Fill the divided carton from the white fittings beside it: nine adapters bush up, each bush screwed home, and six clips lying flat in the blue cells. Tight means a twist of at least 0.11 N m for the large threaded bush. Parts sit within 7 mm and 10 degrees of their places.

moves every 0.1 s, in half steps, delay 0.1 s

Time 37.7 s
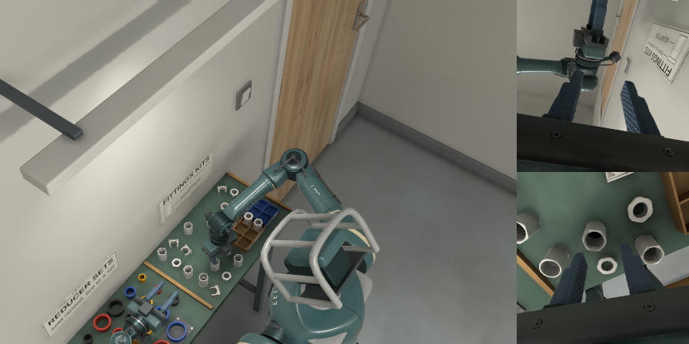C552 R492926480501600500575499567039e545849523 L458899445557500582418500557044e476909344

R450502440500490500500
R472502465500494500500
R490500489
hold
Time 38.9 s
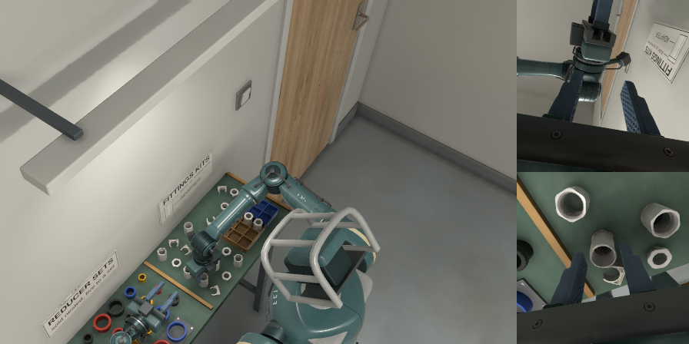C552 R483933470500600500573500568038e537853517 L458899445557500582418500557044e476909344

hold
hold
hold
hold
R500470500
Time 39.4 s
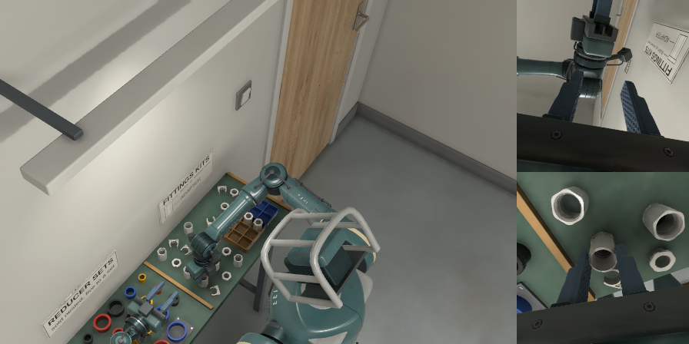C552 R483934470500600499573501568029e537854517 L458899445557500582418500557044e476909344

R499438498
R493416490
R480408479
R462416463
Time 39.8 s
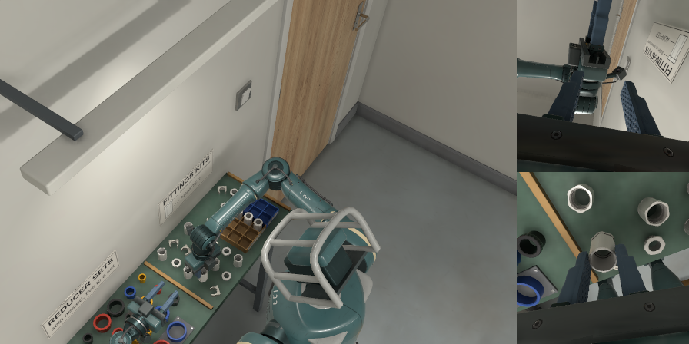C552 R481917468499600500573501568029e537845516 L458899445557500582418500557044e476909344

R449430450502500499500
R441438443
R440440441
R446446449
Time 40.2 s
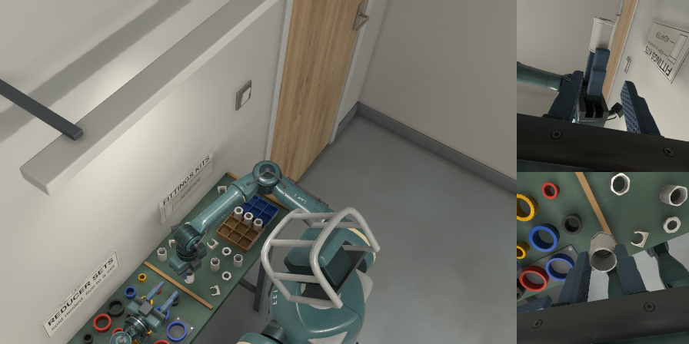C552 R469903456500600501573499568029e526839504 L458899445557500582418500557044e476909344

R456458460
R477478478
R494492492
hold
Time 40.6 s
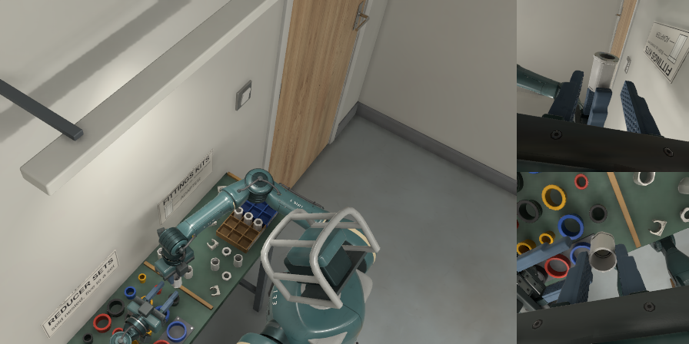C552 R463897451500600501573500568029e522837497 L458899445557500582418500557044e476909344

hold
R489502483
R477502469
R473502462
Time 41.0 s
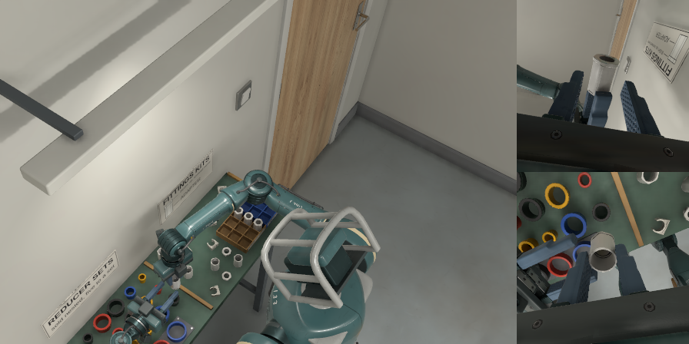C552 R461897447500600500573500568029e520838494 L458899445557500582418500557044e476909344

R477502465 L500500500500500500480
R487500480
hold
hold
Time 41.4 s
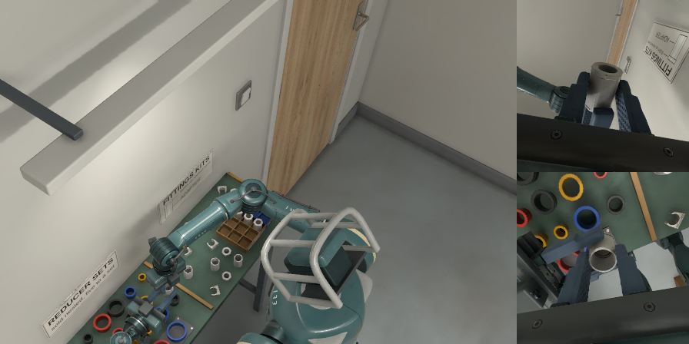C552 R457897443500600501573500568029e517838488 L458899445557500582418500557030e476909344

hold
hold
R500500500499500498513
hold
R500500500500500500500
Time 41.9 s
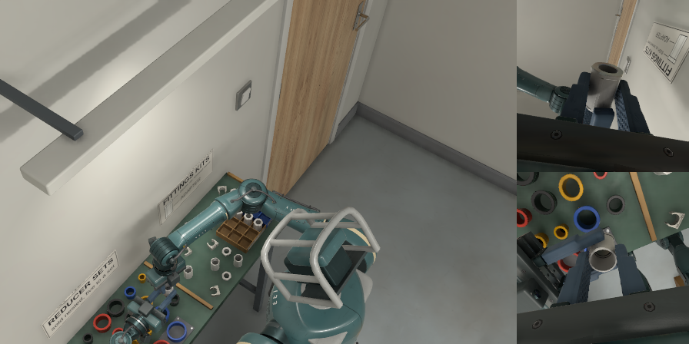C552 R457897443500600500573499568034e517838488 L458899445557500582418500557029e476909344

hold
R500498500
R500484500
R500468500 L500500500495500496500
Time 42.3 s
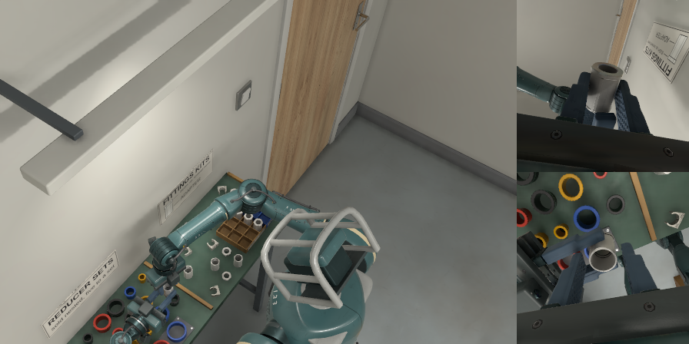C552 R457896443500600500573500568042e517838488 L458899445557500582418500557029e476909344

R501462497 L500500500477500469500
R501466497e504476495 L500500500458500438500
R501480497 L499500498450500427500
L499500498447500426500
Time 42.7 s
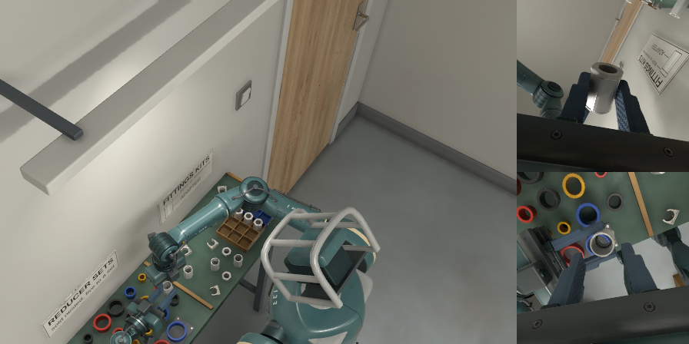C552 R458889442500600500573500568042e518833487 L458900445557499582424537553029e473906342

R500498500497500499500 L500498500446500424500
L500500500446500424500
L500500500446500424500
R500502500 L500500500447500426500
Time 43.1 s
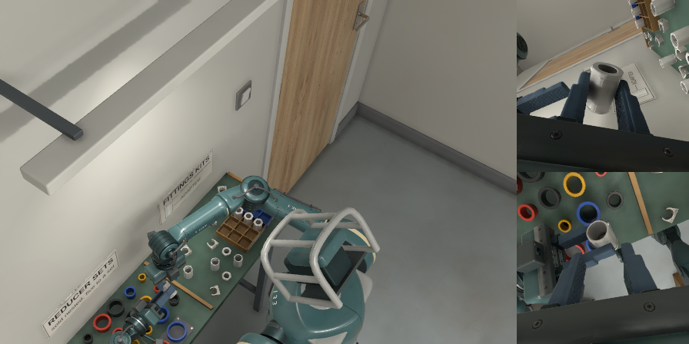C552 R458889442500600499573500568042e518834488 L458899445557500582461588527029e470901339

L500500500447500426500
L500500500446500424500
L500500500446500424500
L500500500447500426500
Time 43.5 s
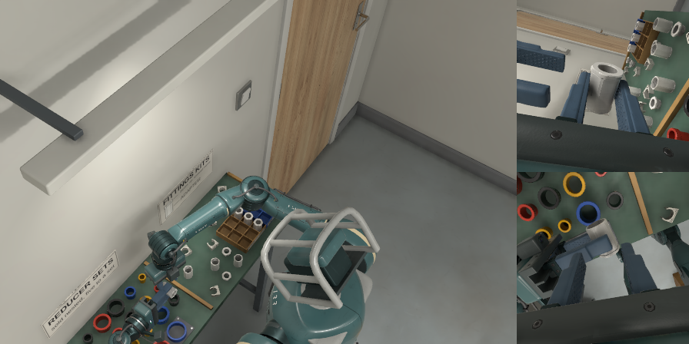C552 R458889442501600499573500568042e518834488 L458899445557500582517598489029e466896337

L500500500447500426500
L500500500446500424500
L500500500446500424500
L499500498446500424500
